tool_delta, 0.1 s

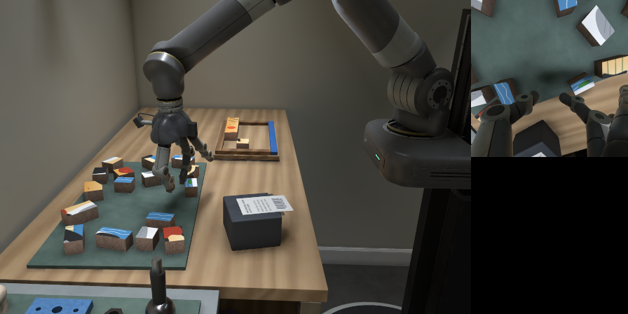R -144 435 956, 3 100 5, 42 -5 91, 37, tips 0 -31 176, 30 124 157, 0 29 178, -30 122 160. Base. Camera 527, 0 37 93, 100 0 0

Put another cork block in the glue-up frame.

R491446501501501486500t500500500i500500501m500500500r500503497 B500500500
